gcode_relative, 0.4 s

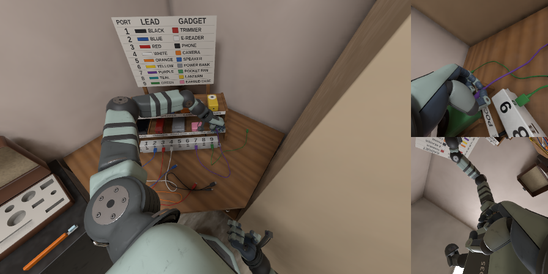R 229 8 1011, 12 1 99, -20 98 1, 14, tips 15 21 91, 14 58 92, 6 36 62, -9 34 55. L 540 330 908, 3 -1 -100, -77 64 -3, 0, tips 16 -30 91, 16 -46 92, 6 -37 60, -8 -34 52. Base. Head 40 49. Camera 109 51 1467, 50 42 -76, 64 -77 0

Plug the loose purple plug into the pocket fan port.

T1 G91 G1 X-1.5 Y-0.1 Z0.4 A0.0 B0.0 C0.0 S14.0
T2 G91 G1 X-12.1 Y-8.7 Z-5.9 A0.2 B-1.7 C0.2 S2.0
T2 M100 (thumb) -0.7 4.6 0.0
T2 M100 (index) -0.7 -4.9 -0.1
T2 M100 (middle) 0.0 0.3 0.9
T2 M100 (ring) -0.3 -0.2 4.0
